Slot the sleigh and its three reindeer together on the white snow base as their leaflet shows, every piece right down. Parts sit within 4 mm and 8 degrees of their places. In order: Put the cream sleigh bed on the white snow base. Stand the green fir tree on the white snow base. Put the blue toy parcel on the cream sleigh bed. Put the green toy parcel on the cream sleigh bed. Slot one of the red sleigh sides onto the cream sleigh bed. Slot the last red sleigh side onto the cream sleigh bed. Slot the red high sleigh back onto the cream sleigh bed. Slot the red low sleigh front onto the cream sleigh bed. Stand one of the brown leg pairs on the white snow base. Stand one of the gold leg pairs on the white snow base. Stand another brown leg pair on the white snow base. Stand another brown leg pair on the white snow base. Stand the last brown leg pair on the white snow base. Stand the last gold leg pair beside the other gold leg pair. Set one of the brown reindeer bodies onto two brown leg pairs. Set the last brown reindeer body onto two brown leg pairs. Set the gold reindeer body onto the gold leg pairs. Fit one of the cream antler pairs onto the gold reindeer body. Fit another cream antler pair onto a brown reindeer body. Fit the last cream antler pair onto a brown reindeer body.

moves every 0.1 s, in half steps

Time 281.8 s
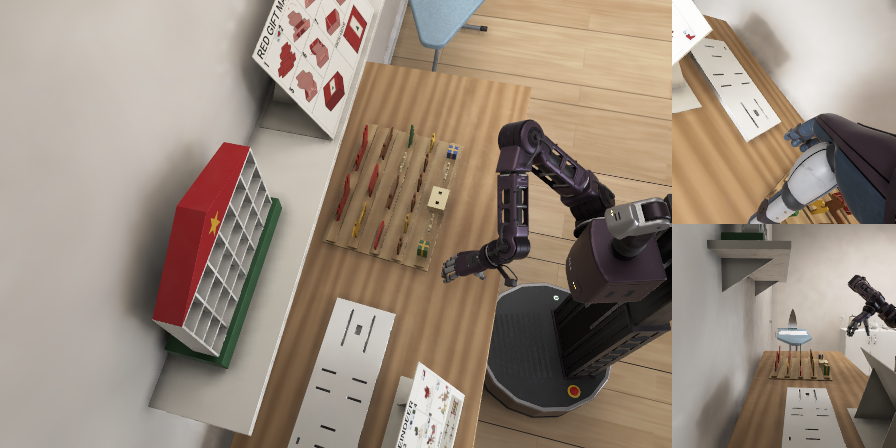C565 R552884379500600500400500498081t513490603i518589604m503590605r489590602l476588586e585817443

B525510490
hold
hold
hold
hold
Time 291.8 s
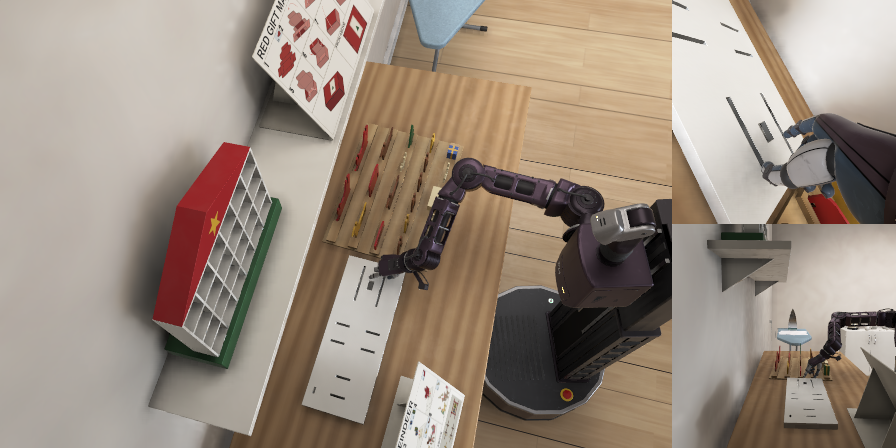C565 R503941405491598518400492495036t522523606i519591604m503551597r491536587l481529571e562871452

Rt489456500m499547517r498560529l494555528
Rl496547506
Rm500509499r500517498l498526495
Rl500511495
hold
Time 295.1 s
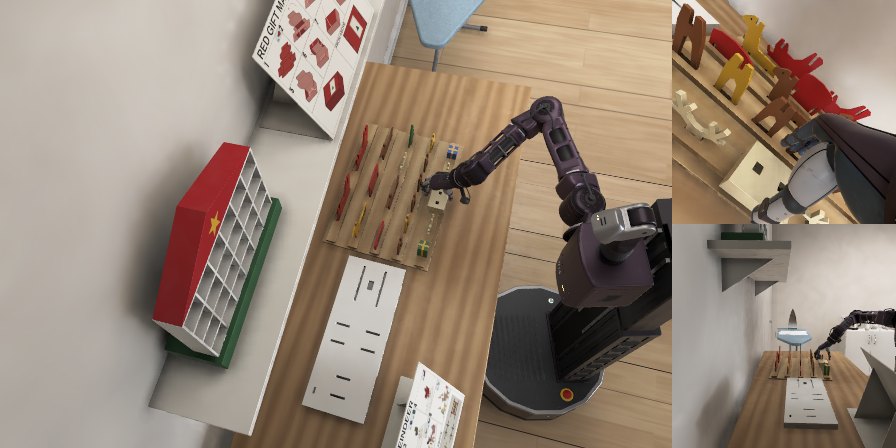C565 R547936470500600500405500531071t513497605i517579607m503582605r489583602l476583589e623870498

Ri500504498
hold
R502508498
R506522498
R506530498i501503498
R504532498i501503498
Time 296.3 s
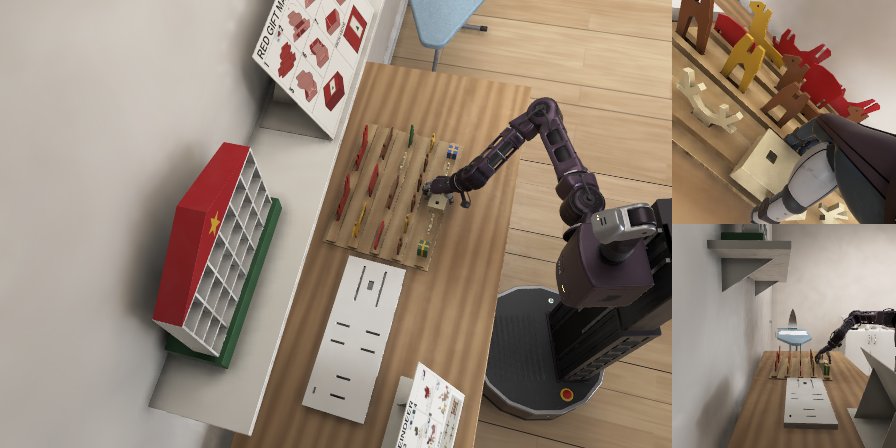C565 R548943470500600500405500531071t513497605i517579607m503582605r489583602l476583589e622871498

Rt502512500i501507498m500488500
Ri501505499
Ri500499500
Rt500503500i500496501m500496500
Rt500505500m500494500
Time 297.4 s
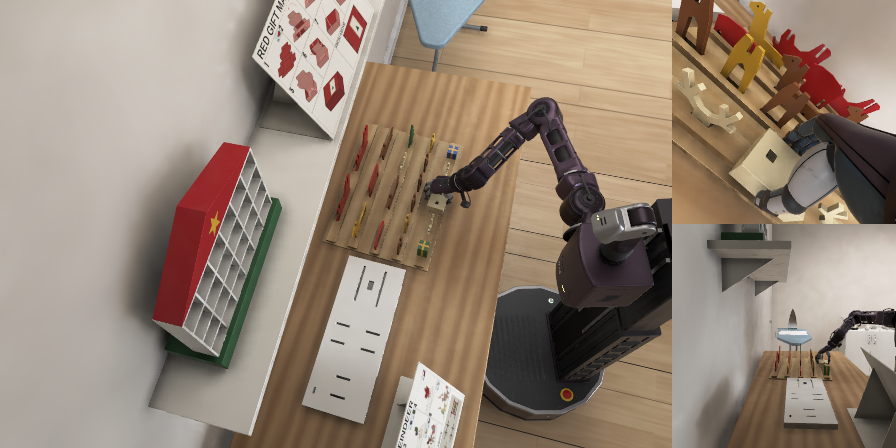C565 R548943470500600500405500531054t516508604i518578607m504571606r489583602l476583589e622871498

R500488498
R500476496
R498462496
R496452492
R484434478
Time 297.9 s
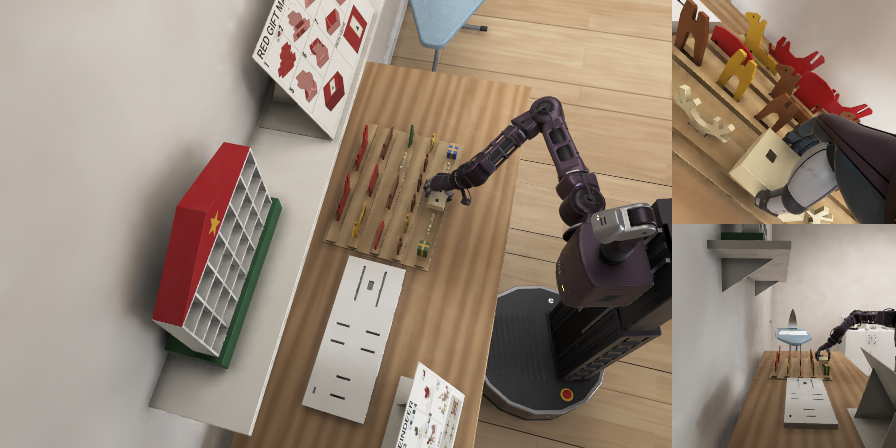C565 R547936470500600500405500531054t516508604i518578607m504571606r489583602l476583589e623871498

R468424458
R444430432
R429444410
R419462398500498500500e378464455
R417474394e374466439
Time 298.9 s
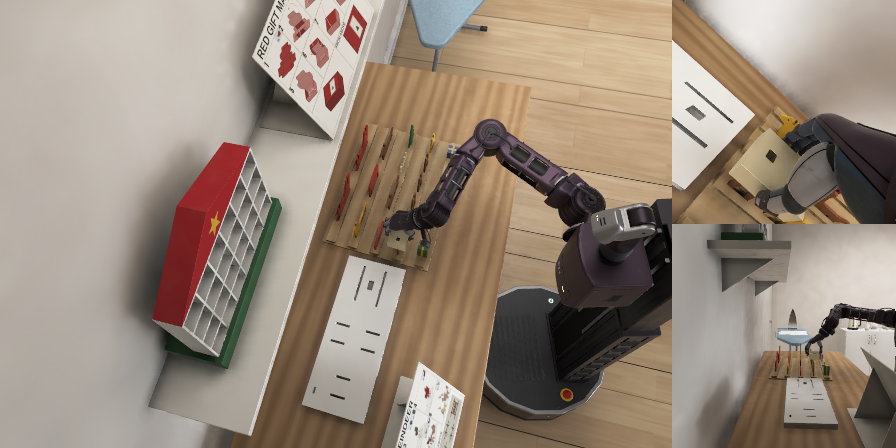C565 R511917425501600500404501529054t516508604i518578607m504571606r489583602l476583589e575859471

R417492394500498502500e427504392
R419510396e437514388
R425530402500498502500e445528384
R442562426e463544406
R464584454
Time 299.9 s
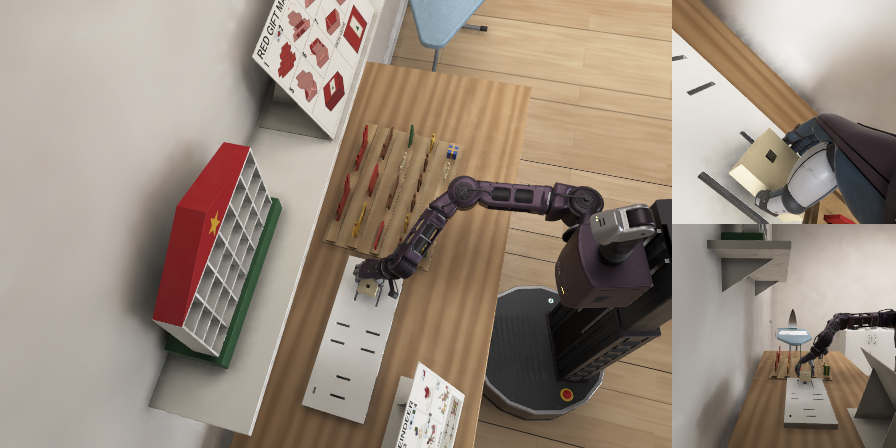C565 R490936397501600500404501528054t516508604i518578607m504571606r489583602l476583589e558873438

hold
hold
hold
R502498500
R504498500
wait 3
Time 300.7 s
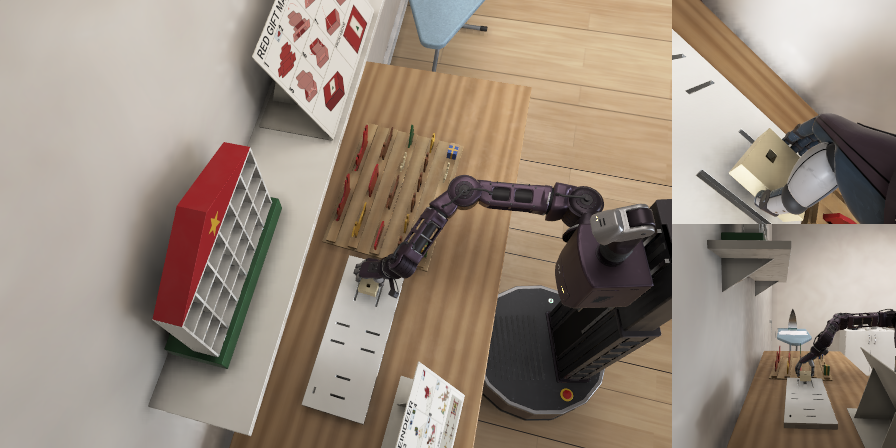C565 R490936398501600500404501528054t516508604i518578607m504571606r489583602l476583589e558872438

R502506500502496502500
R502512500502492502500
R502510500502492502500
hold
hold
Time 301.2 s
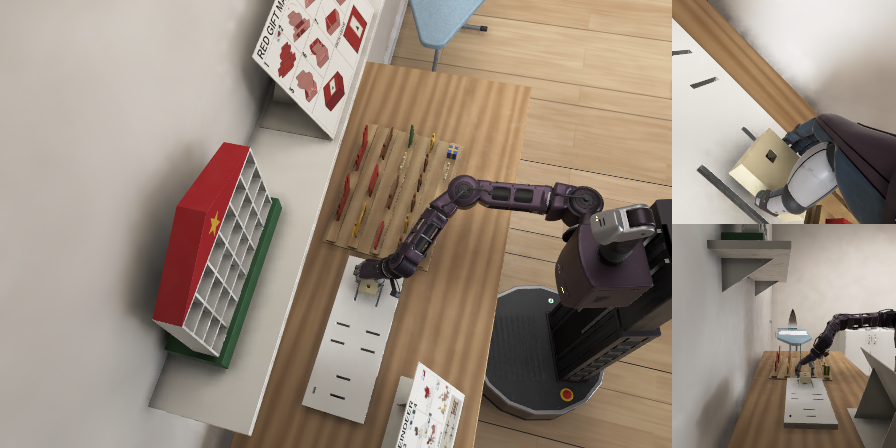C565 R490938398499600501403499523054t516508604i518578607m504571606r489583602l476583589e558874439

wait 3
R502500498
R504502498498502502500
R504502498
R502502498
R502502498
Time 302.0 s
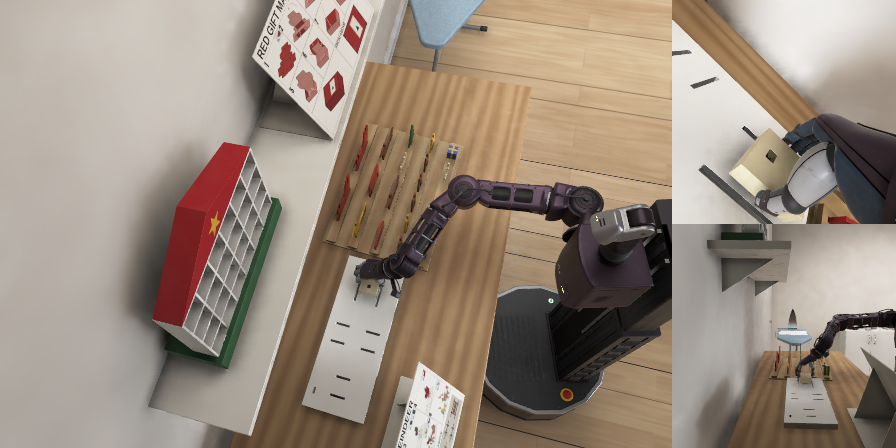C565 R490939398499600500403498524054t516508604i518578607m504571606r489583602l476583589e559874439

R502504498
R502506498
R502508498
R502508498
R502506498
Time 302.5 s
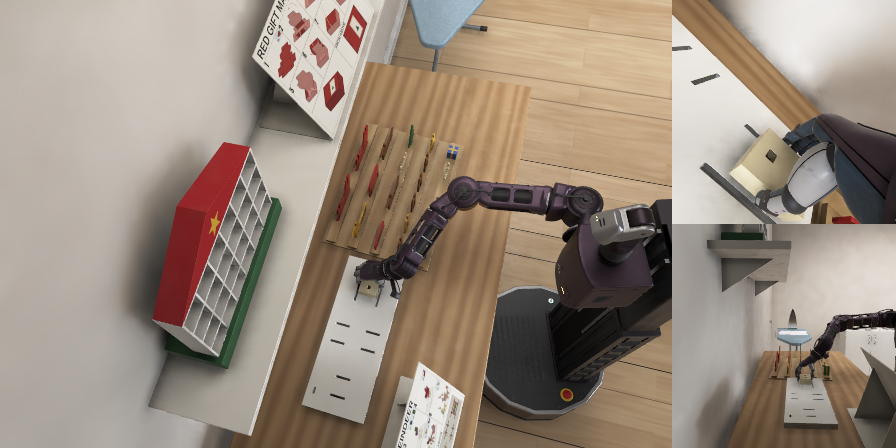C565 R490941398499600500403499524054t516508604i518578607m504571606r489583602l476583589e559875439

R502506498
R502506498
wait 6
R504498496
hold
hold
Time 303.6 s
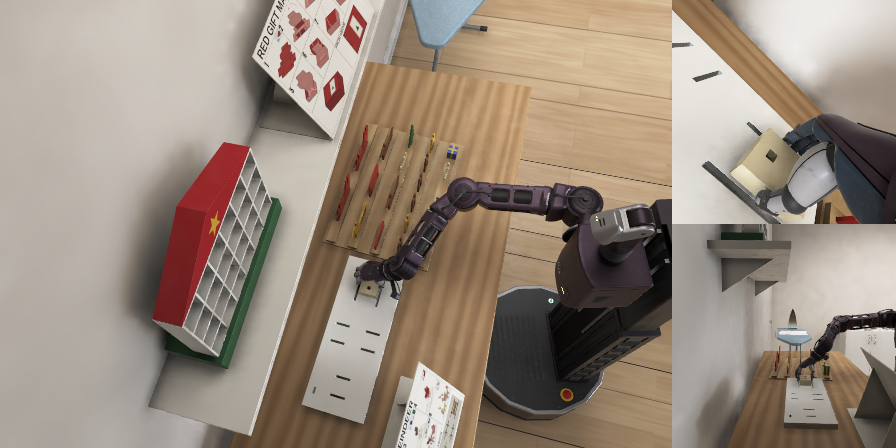C565 R490942398499600500403498524054t515508604i518578607m504571606r489583602l476583589e559876438

hold
Rt497487500i500503499m500511500
Rt495480498m500517500
R502500498t495478497m500518499
Rt498491498m500508499
Rt500504501m500497500
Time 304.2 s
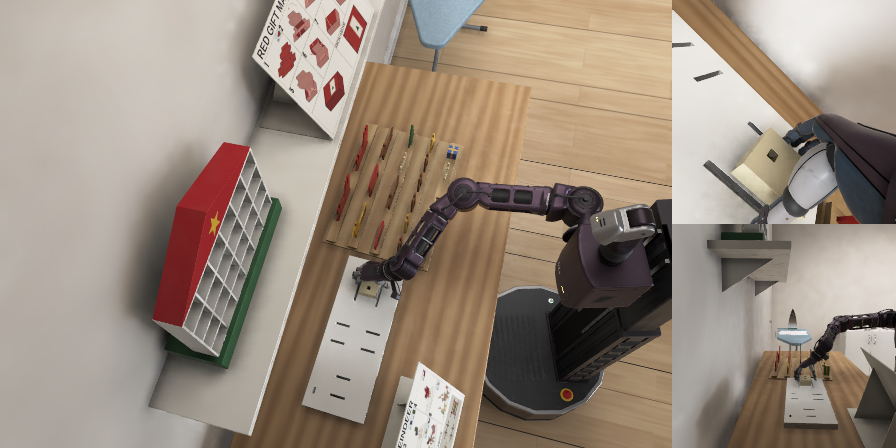C565 R490942398499600500403499524081t511489603i518581606m504588605r489583602l476583589e559876438

Rt501509502m500493500
Rm500494500
Rt501504501
Rt500502500
Rm500499500
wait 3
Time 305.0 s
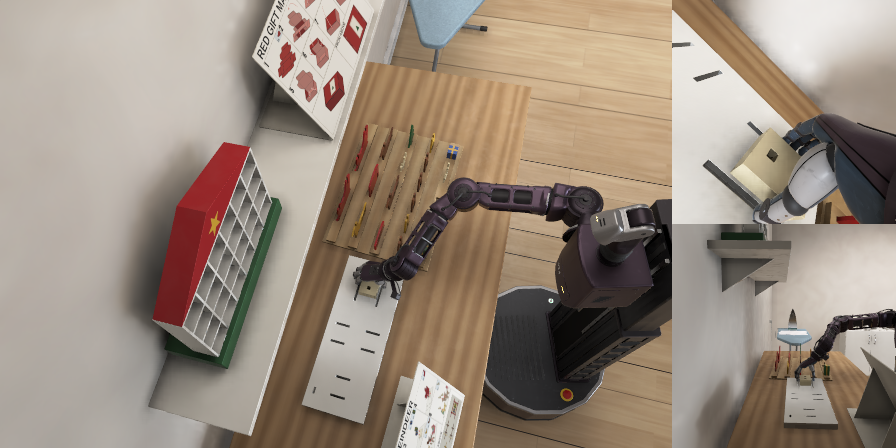C565 R490942398499600500403499524070t512498604i518581606m504581605r489583602l476583589e559876438

R502484498t501500500r500499500l500499500
R502470500
R506454510e502468518
R510446526r500499500e506462532
R520446560
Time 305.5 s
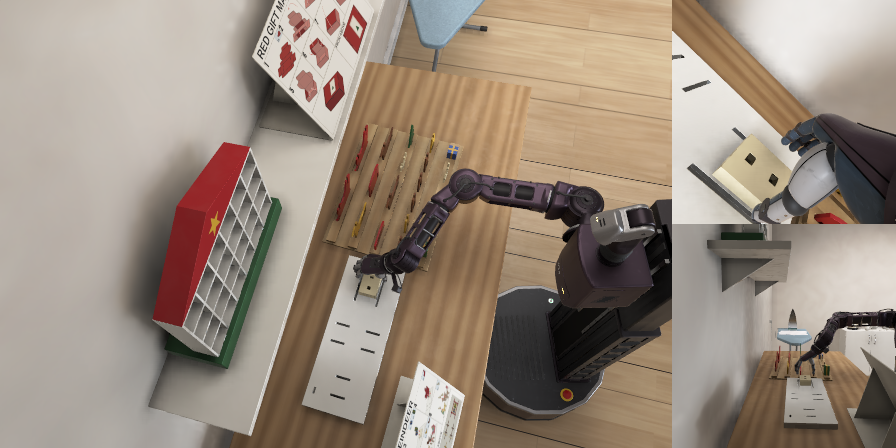C565 R491933401498600500403498524070t512498604i518581606m504581605r490582602l476582589e559871442

R527456590
R533466612500502498500e545470600
R537472620e551472596
R537478622500502498500
R537482620500502498500
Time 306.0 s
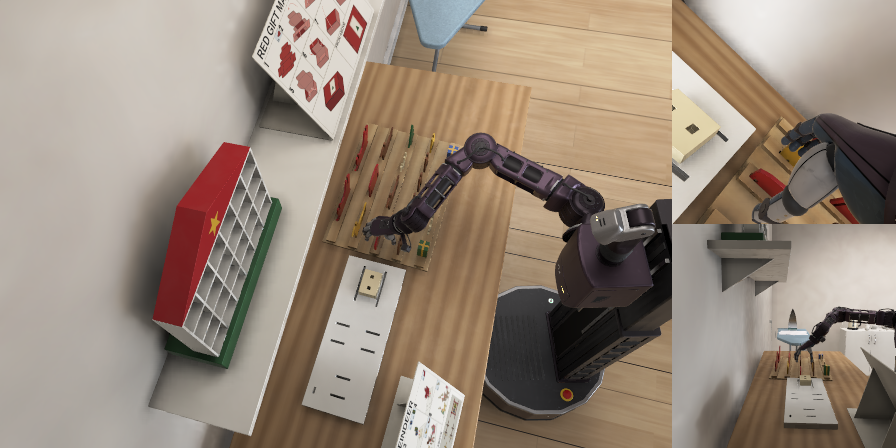C565 R500925431499600500403499525070t512498604i518581606m504581605r490581602l476582589e571864466

R537480622
R537482622500502500500e574490574
R537482620
R537480622500504498500
R537482620
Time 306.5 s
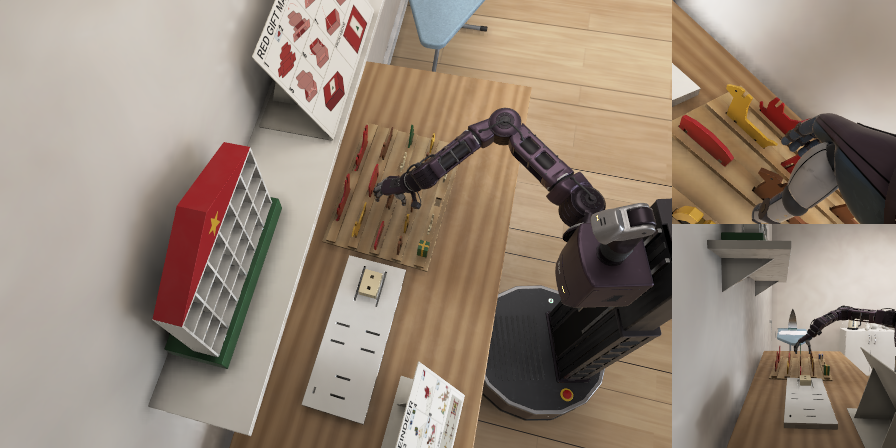C565 R509921463500600500404500527070t512498604i518581606m504581605r490581602l476582589e590863485

R535482622
R537482622502502500500
R535480620
R537480622e554498522
R535482622500502500500e546502518
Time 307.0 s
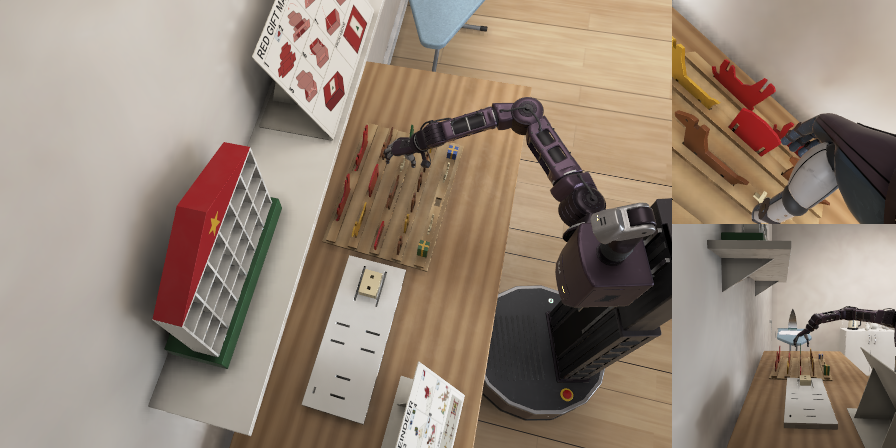C565 R518916495500600500404500528070t512498604i518581606m504581605r490581602l476582589e606864494

R535482620e536504512
R537484620502504498500
R535486614
R531492606
R524502582
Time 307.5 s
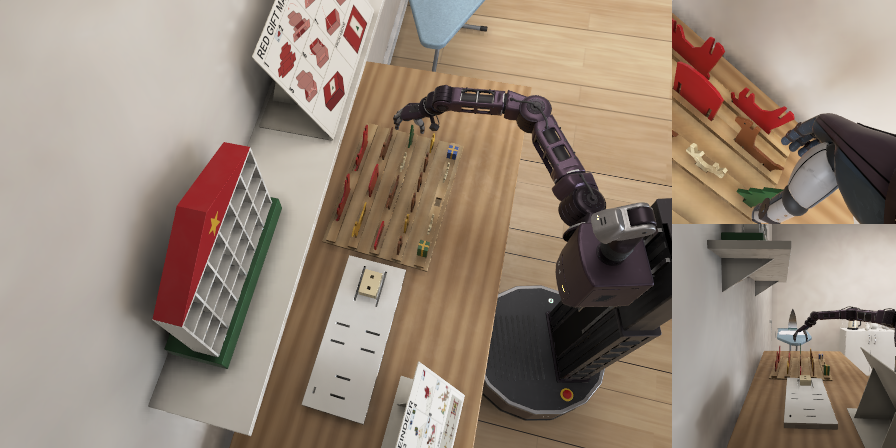C565 R527914524500600500405500530070t512498604i518581606m504581605r490581602l476582589e612866496

R518510558
R510508530
R504502508
R502498498500502500500
hold
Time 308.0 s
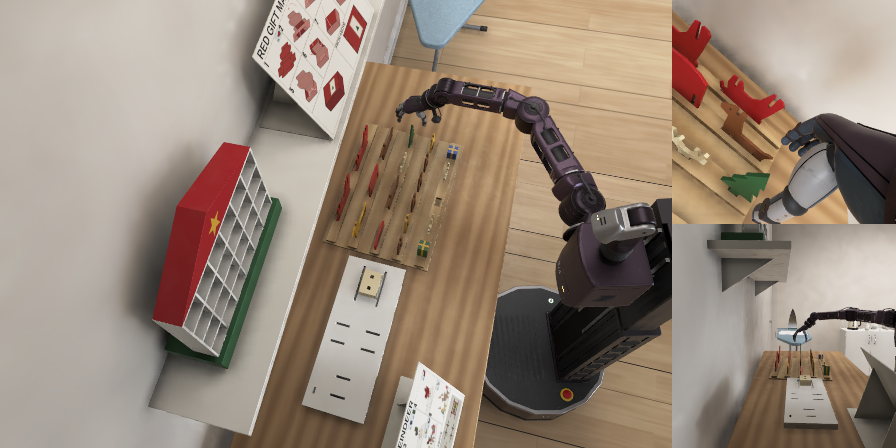C565 R528915530500600500405500531070t512498604i518581606m504581605r490581602l476582589e611866495

hold
R504522498t500513500i500490500m500488500r500489500l500480503
R506544498
R506564498t500512500i500490500m500488500r500489500l501483502
R502570498t500511500i500490500m500488500r500488500l501494500
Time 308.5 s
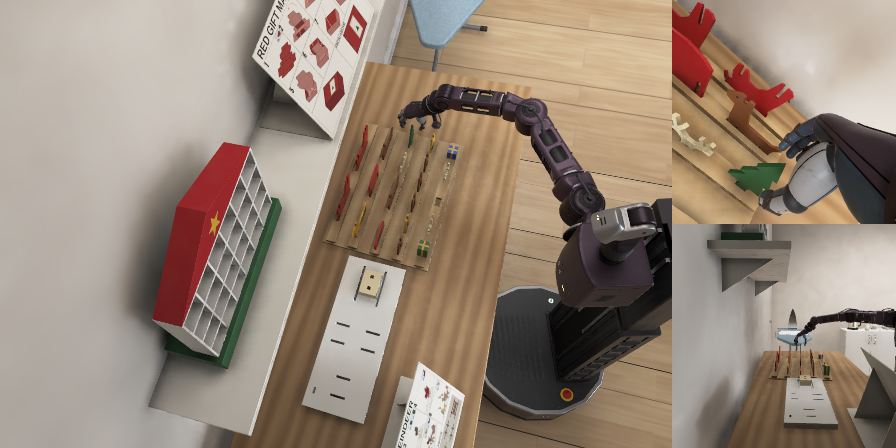C565 R529925530500600500405500531045t512511604i518570606m504568606r490569603l477561592e611868495

R500564496t500511500i500490500m500488500r500488500l500497500
R500548496t500509500i500489500m500494500r500495500
R502524496t500503500m500496500r500495499l500499500
Rt500499500i500497500
R502498498t501506499i500495499m500496499r500497500
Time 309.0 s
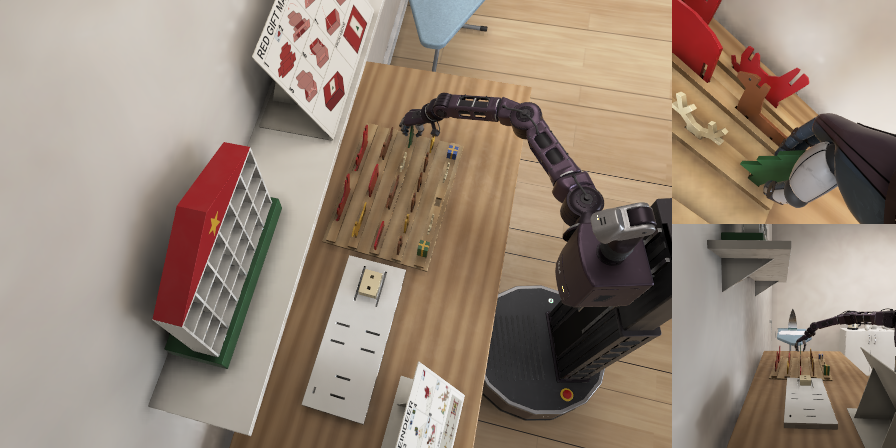C565 R529934530500600500405500531026t512519605i518558606m504558606r490558602l477559592e608872495

R502498498t500502500i500500499m500499500
hold
Ri500502500
hold
R500496496
hold
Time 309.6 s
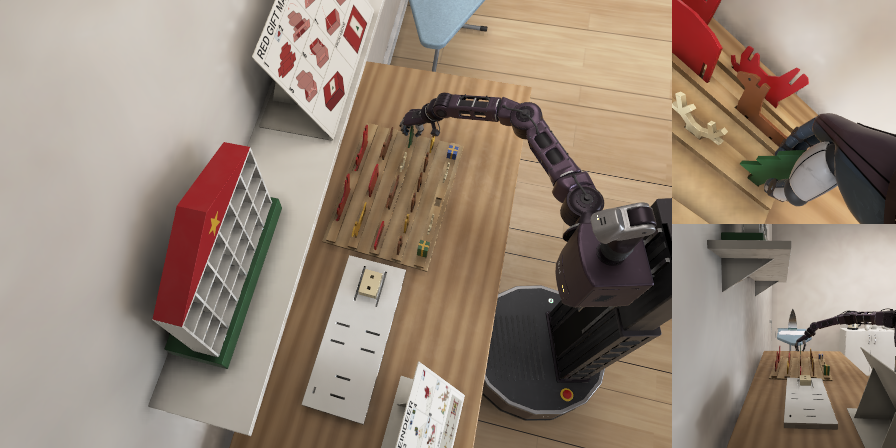C565 R529933530500600500405500531023t513522605i518557605m504557606r490558602l477559592e608872495

R500498496
hold
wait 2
Rt501511500i500492500m500491500
hold
Ri500492500m500490499
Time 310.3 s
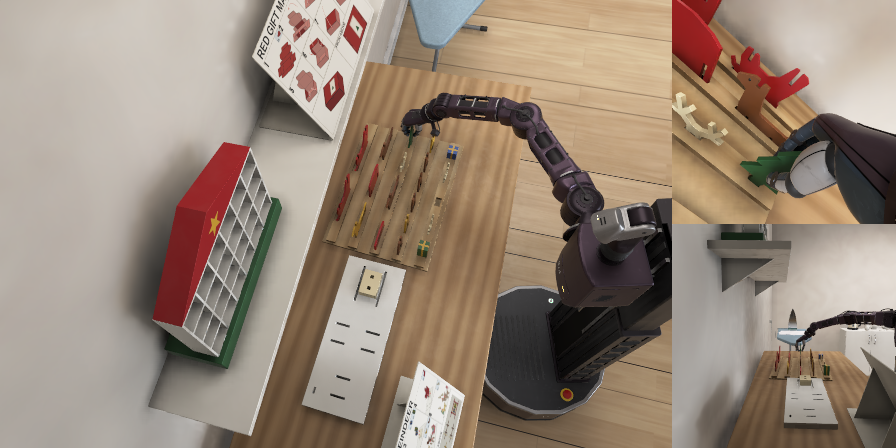C565 R529934530500600500405500531007t513530605i518551605m504549606r490558602l477559592e608872494

Ri500494500
hold
Rt499503500i500497500m499497500
Rt499505499i499495499m499496500
Rt499507497i499494498m499496499
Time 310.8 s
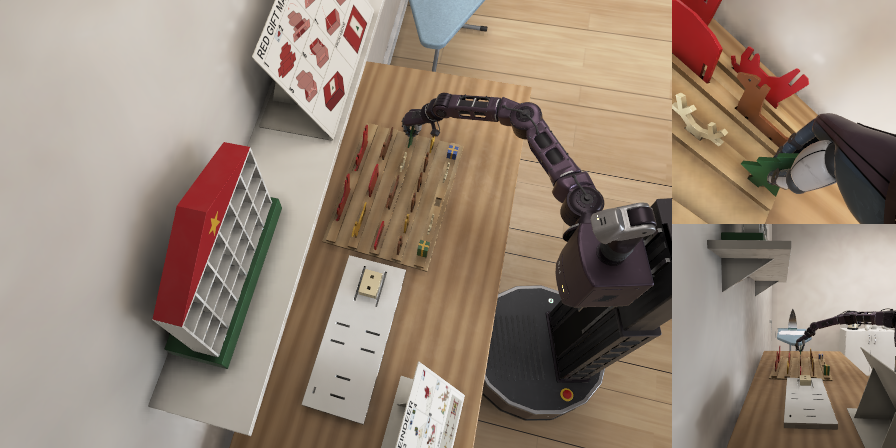C565 R529933530500600500405500531003t513531605i518546606m503546606r490558602l477559592e608872494

Rt499509496i499493498m500496498
Rt500511495i499493497m501497497
Rt500514495m502498497
hold
hold
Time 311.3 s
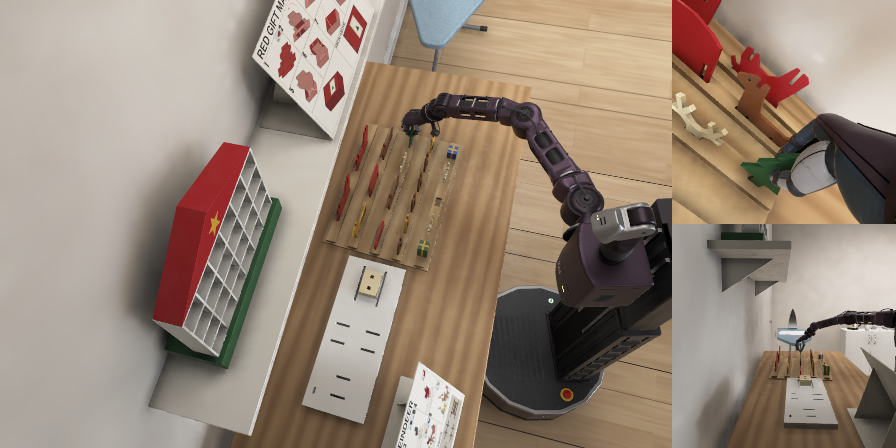C565 R529934530500600500405500531002t512532604i517546605m504547605r490558602l477559592e608872494

R502486498
R502474498
R500460496
R496450492500504500500e506480504
R486430482500514500500e502474498
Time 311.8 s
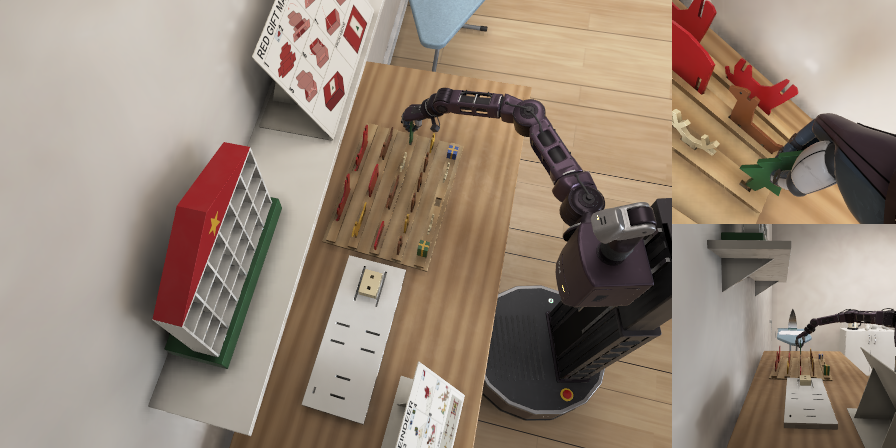C565 R528925529500600500406500533002t511532604i517546605m504547605r490558602l477559592e610869495

R474414470500524500500e498468496
R462406460500536500500
R456408454500542500500
R460434458502540500500
R468462468502530500500
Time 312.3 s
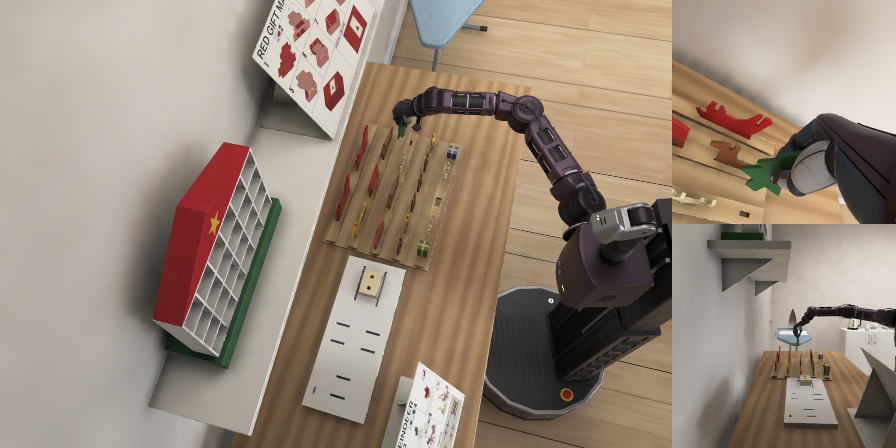C565 R519905520500600500420500560002t511532604i517546605m504547605r490558602l477559592e605861493

R484484482500516500500
hold
hold
R502500498500500500500
hold
B496501500
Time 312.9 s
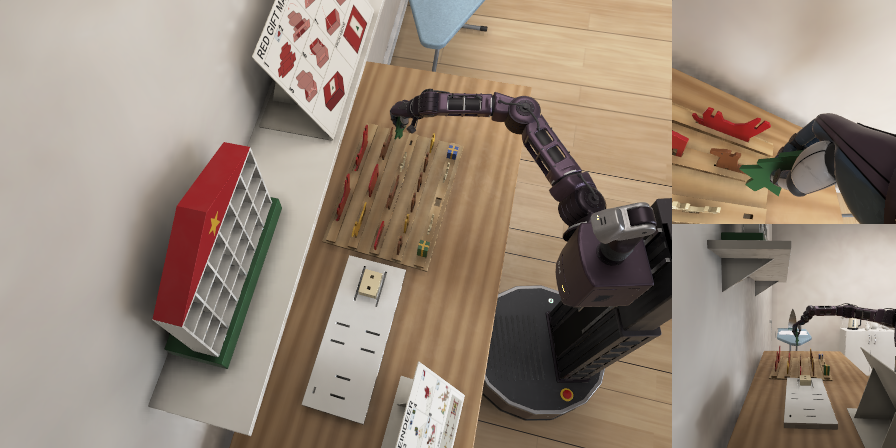C565 R517904519500600500423500564002t511532604i517546605m504547605r490558602l477559592e602860492

B485504500
R504496496 B474506500
B472507500
B481505500
hold
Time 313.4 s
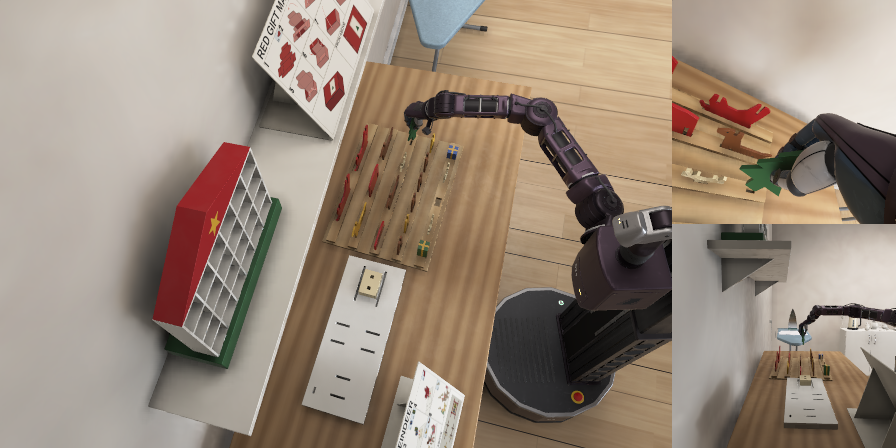C565 R529903516499600500423499564002t511532604i517546605m504547605r490558602l477559592e613860489

B501500502
B503501504
B503502507
B502503508
B503504510
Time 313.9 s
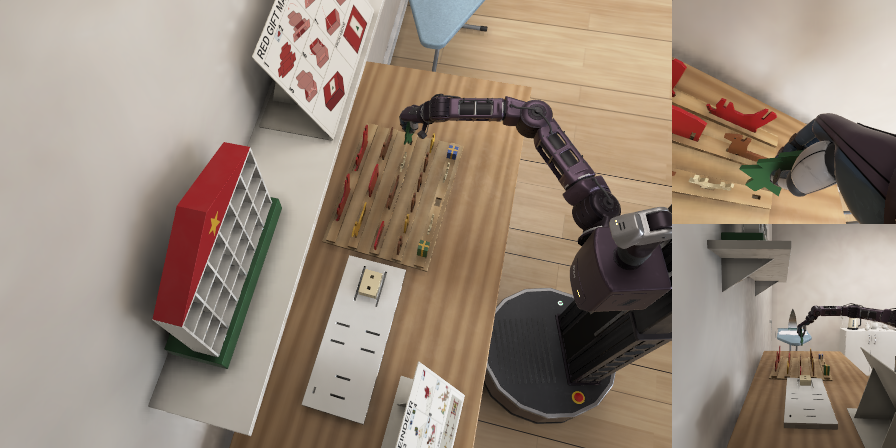C565 R524904513500600500422500563002t511532604i517546605m504547605r490558602l477559592e610860487

B503505512
B504505513
B504505514
B504505516
B504506517
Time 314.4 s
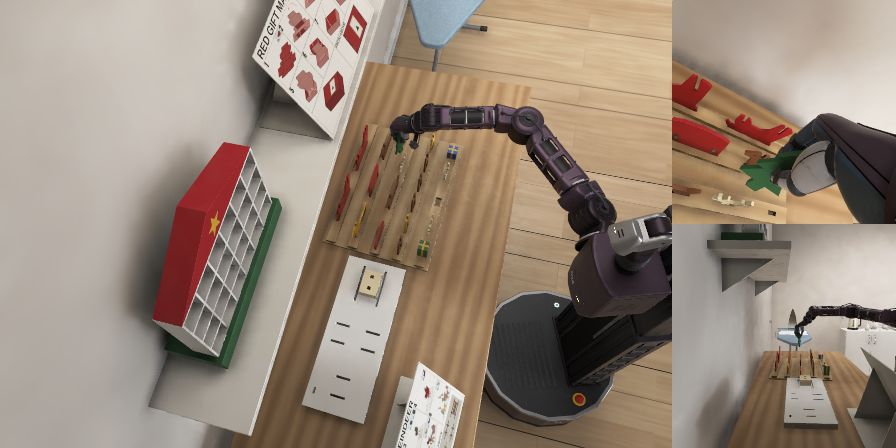C565 R516904503500600500419500559002t511532604i517546605m504547605r490558602l477559592e603860482

B505506517
B505507517
B505507518
B505506518
B505506517
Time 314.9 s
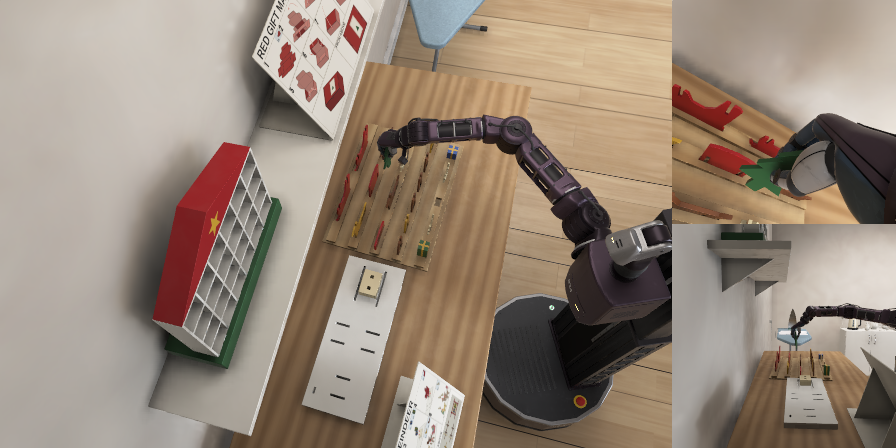C565 R506904490500600500415500553002t511532604i517546605m504547605r490558602l477559592e593860475

B505506517
B505506516
B504505515
B504505513
B503505512
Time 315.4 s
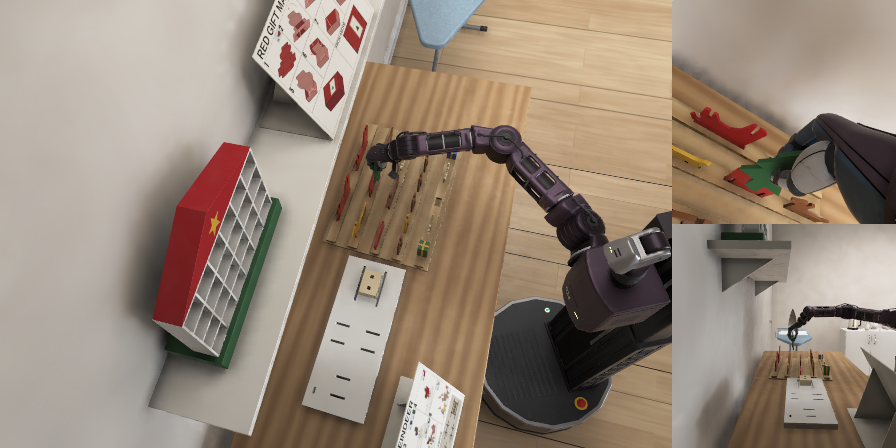C565 R497904478500600500413500549002t511532604i517546605m504547605r490558602l477559592e586860468

B503504510
B502503509
B502502507
B501502505
hold
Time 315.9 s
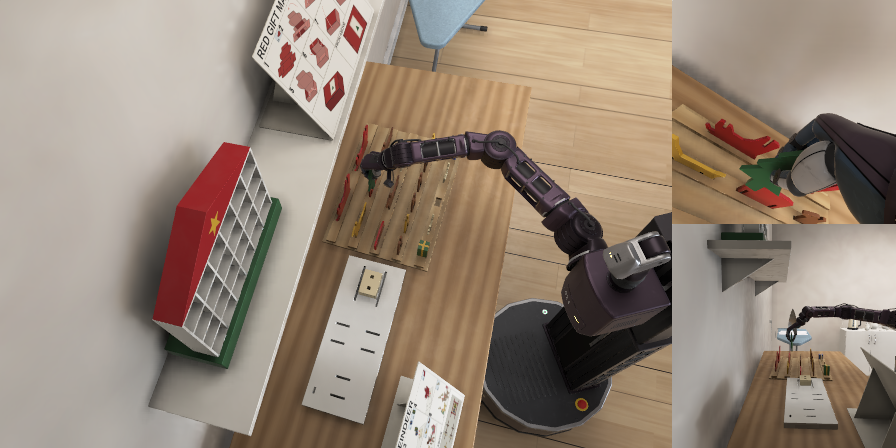C565 R493904472500600500411500546002t511532604i517546605m504547605r490558602l477559592e582860464

hold
hold
B501500501
B501501502
B501501503
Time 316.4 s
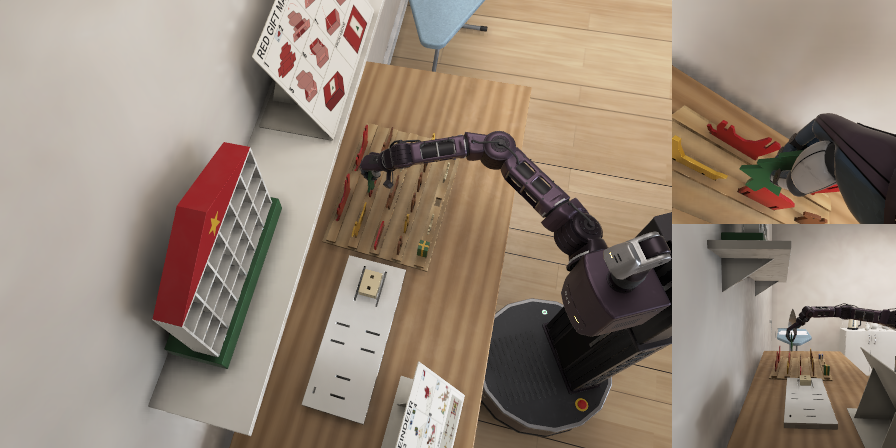C565 R493904471500600500411500546002t511532604i517546605m504547605r490558602l477559592e582860463

B501501503
B501501504
B501502504
B501502505
B501502505
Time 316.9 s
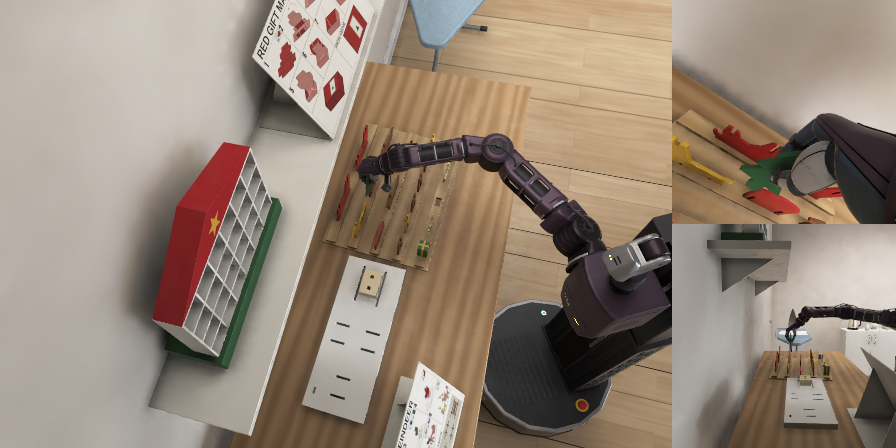C565 R491904468500600500410500544002t511532604i517546605m504547605r490558602l477559592e580860461

B502502506
B502502506
B502502507
B502502507
B502503507
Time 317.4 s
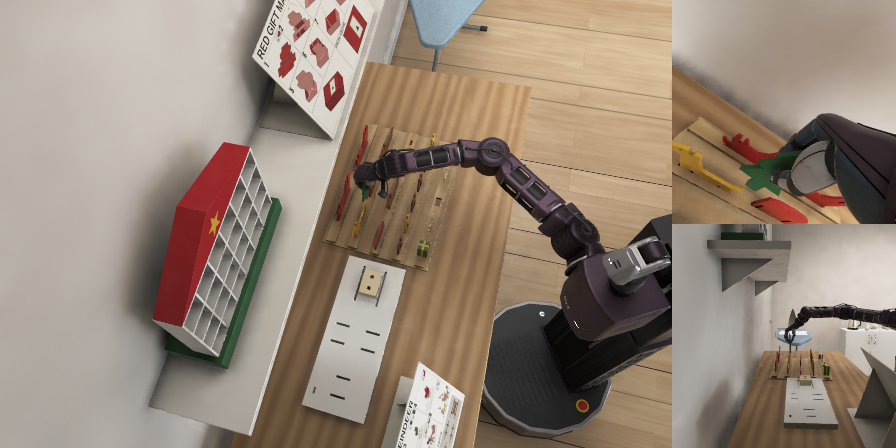C565 R488904462500600500409500542002t511532604i517546605m504547605r490558602l477559592e577860458

B502503508
B502503509
B503503509
B503503508
B502503508
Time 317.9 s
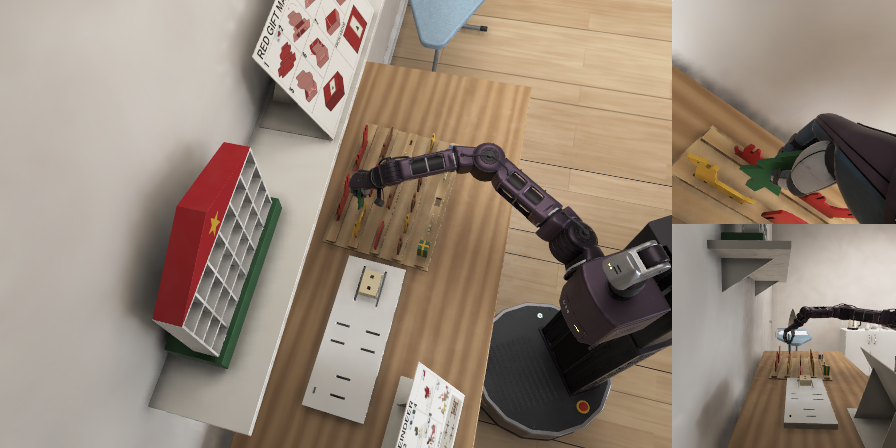C565 R484904455500600500408500539002t511532604i517546605m504547605r490558602l477559592e573860454

B502504509
B503504509
B503503509
R501498498 B503503510
B502503510
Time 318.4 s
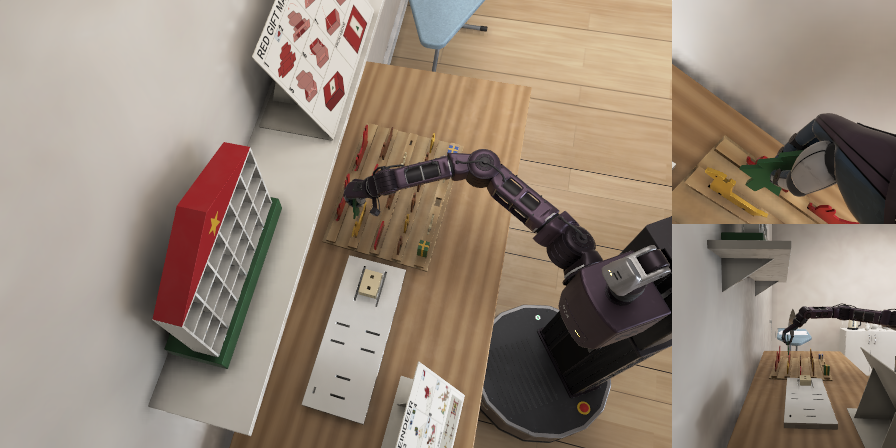C565 R480904448500600500407500536002t511532604i517546605m504547605r490558602l477559592e569860449

B502503509
B502503509
B503504509
B503504509
B503503508
